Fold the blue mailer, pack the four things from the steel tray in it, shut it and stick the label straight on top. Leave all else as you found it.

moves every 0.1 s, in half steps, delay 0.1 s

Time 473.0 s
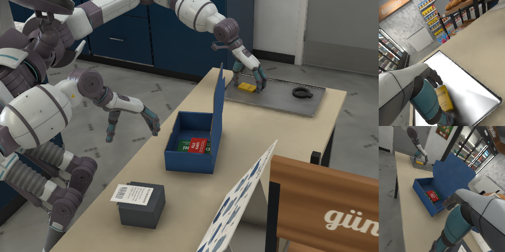C535 R440730569500600500595500532119t521486652i530630653m506630655e333699485 L546769706501600497416502554086t521496653i529389655m506390654e437688791

Lt500488500i500511500m500511500
Lt500500501i500505500m500500501
Lt500496500i501500500m500501500
Lt500490500i500502500
Lt501486499i500504499m500503499
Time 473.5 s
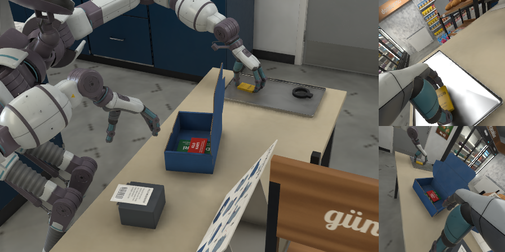C535 R440730569500600500595500532119t521486652i530630653m506630655e333699485 L546769706501600497416502554072t521490653i530398655m506397655e437688791

hold
Lt501487499i500507499m500506499
Li500508500
hold
hold
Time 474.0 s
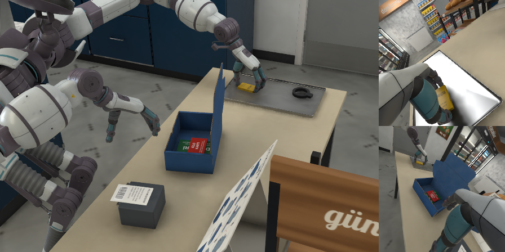C535 R440730569500600500595500532119t521486652i530630653m506630655e333699485 L546769706500600497416502554070t522488653i530398654m506397654e437688791

hold
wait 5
L500480500
L498452500502500498500
L492422494504502496500e486466506
